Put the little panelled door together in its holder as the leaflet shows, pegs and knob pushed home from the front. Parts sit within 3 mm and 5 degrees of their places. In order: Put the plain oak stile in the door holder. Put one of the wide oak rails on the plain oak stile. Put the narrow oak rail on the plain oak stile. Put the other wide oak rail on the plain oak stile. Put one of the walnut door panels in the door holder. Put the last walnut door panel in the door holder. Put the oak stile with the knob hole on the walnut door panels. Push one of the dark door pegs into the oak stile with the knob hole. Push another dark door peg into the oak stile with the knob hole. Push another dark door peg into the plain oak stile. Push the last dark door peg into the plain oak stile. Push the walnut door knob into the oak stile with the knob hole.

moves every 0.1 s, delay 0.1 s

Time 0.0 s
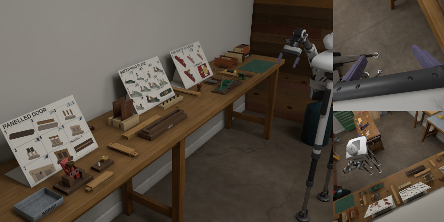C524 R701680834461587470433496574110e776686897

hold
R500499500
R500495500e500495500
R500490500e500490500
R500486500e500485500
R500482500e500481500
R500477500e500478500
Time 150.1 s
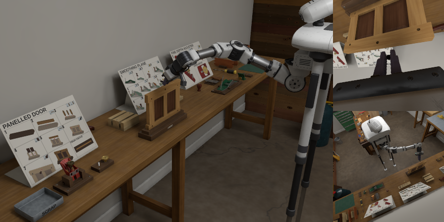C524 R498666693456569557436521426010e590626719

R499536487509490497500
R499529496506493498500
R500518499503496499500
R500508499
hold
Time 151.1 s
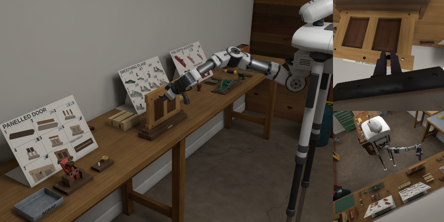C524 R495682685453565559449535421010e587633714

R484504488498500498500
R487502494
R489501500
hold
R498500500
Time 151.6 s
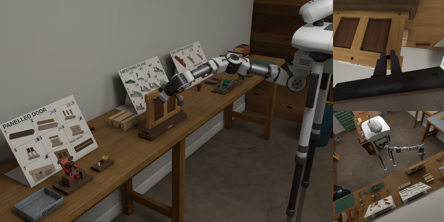C524 R488683682454567559450535421010e585637706

hold
hold
hold
R498500501
R497499502
R496500503500499500500
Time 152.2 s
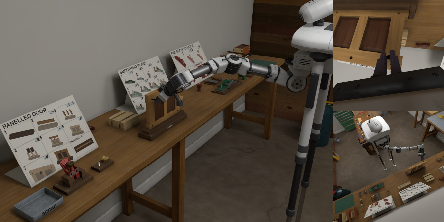C524 R487683683454567558449534421010e585637705

R495500503
R495500504
R496500503
R496500503
R495500503
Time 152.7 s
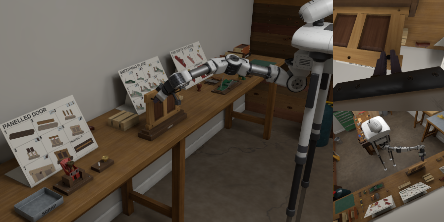C524 R485683684453567558450534420010e585638705

R495500503
R496500503
R496500503
R495500504
R495500503
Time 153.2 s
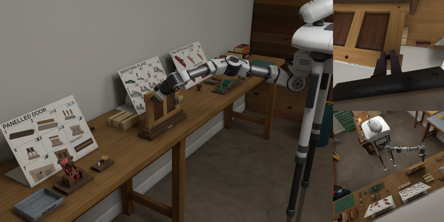C524 R482683686453567558450535420010e585640703

R496500503
R496499503
R495499504
R495500503
R496500503
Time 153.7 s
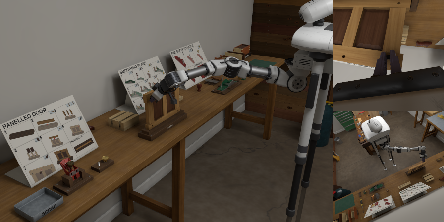C524 R480683688454567558450534420010e584641701

R496500503
R495500504
R495500504
R495500504500500501500
R495500504
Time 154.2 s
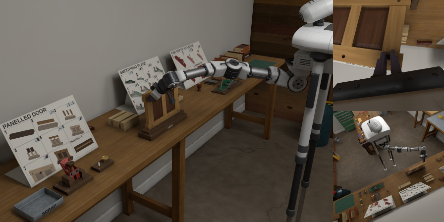C524 R478683689454567558450534420010e584643699

R500500500
hold
R500500500500500500500
hold
hold
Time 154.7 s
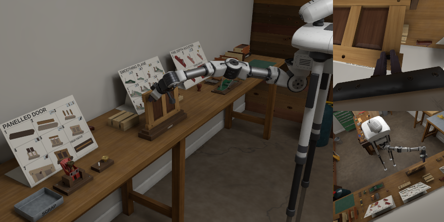C524 R478683688454567558450534420010e584642700

hold
R499500502500500501522
hold
hold
hold
hold
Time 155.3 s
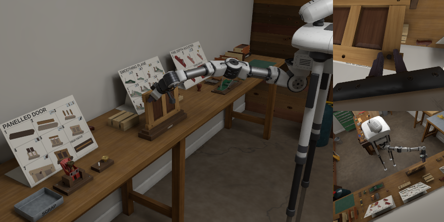C524 R478683689453567558450534420032e584642700

hold
R501500500
R503500499
R505501497
R506501496
R507500495
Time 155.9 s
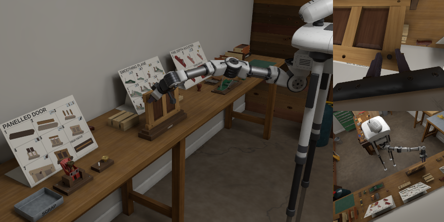C524 R480683688453567558450534420032e584641702

R507499495
R510499494
R515499491
R516492497498502500500
R512480511494504501500
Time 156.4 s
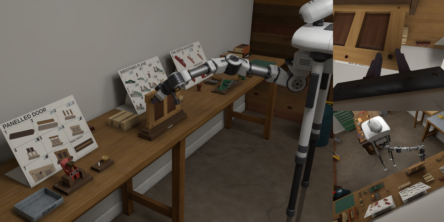C524 R486682684453567558450533420032e585636707

R509470526490508502500
R508465535486511502500
R507469541483513503500
R508477547481514504500
R509487552480516505500
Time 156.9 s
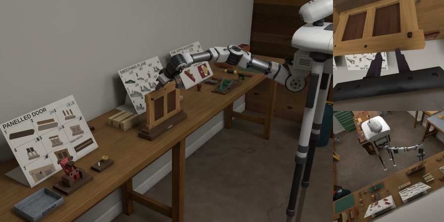C524 R490667701460578548434512426032e591627725

R509495553479519505500
R508500552478521505500
R507502550478522506500
R507502549478522506500
R507501547478522506500
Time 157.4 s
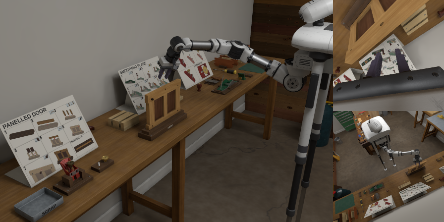C524 R494665729466590527412480457032e599628747

R507502545479523506500
R506502544480523506500
R506504543479523505500
R506507543479523505500
R505511542480524506500
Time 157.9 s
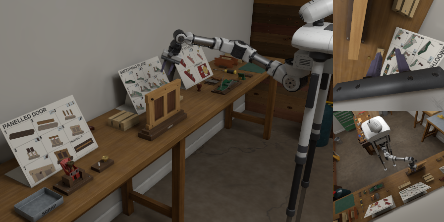C524 R497666754464593505407464510032e607634762

R504515541480524506500
R504520540480523505500
R504526538480523505500
R503532536480524505500
R503538533480524506500
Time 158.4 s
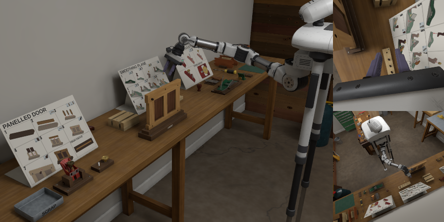C524 R499677775454588488427470562032e615646774

R502543530480523506500
R502547527481522505500
R502548522483519504500
R502545518487516504500
R501536515490512503500
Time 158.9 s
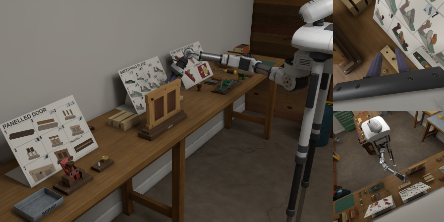C524 R500701790440578480461493592032e624665782

R501526510493508502500
R500516506497505501500
R500507502
R500501500500500500500
hold
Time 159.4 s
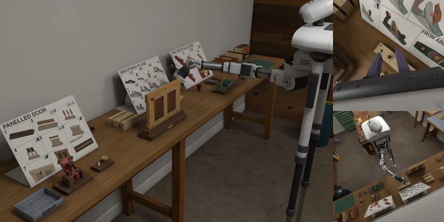C524 R500711793436575481471500596032e626670782

hold
R499508499
R498517498
R496522497
R496522497
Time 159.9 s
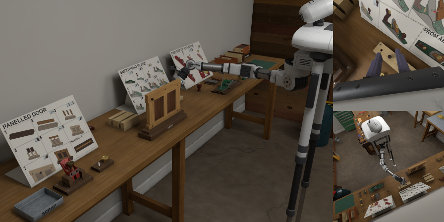C524 R500715793436574480471500596032e625673781

R497519497
R497517498
R497514499
R497513499
hold
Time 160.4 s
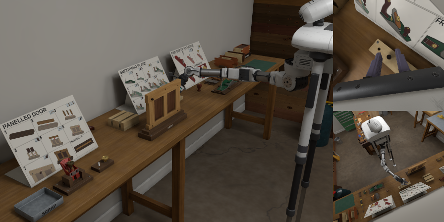C524 R498725791436575480471500596032e622677779

R499502500
hold
hold
R500500500500500501468
hold
R501500500500500500500
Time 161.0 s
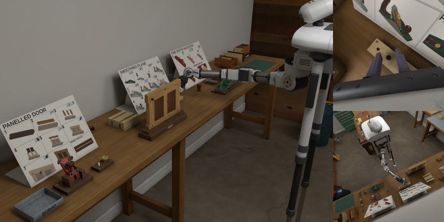C524 R497726791436574480471500596032e623678779

hold
hold
hold
R500498500
R500489500
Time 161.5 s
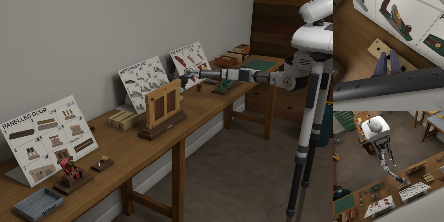C524 R498726791436574480471500596010e623678779

R500479500
R502473498
R505472495501498500500
R511477489506493499500
R516483483510487498500e514491509
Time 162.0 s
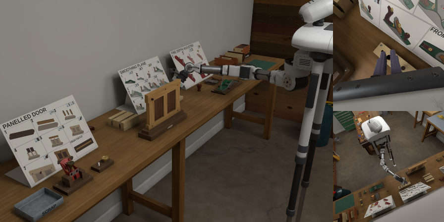C524 R499714790436575480469498595010e626671783

R521489478514482497500
R524492477518478496500
R524494477520476496500
R523495478520476496500
R521495481520476496500
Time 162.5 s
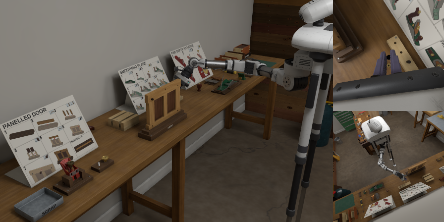C524 R511709778447583484436473572010e634664787

R520496482520477495500
R520496482520477495500
R520495483521477495500
R519495484521477495500
R518495485521478495500
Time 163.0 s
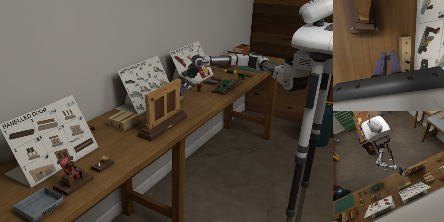C524 R523706769457590498412459524010e637654788

R518495485522478495500
R518494485522479495500
R518494484522479494500
R518494484523479494500
R517492483523480494500
